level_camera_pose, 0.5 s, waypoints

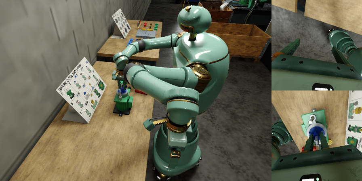R -81 665 857, 0 100 0, -99 0 16, 22. L 126 493 308, 0 100 0, 10 0 99, 110. Base. Camera 853, 1 63 78, 100 -2 0
R480666464500600500401500516022 L531623327500600500510500599110 B500500500

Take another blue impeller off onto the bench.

R480662464500600500401500515000
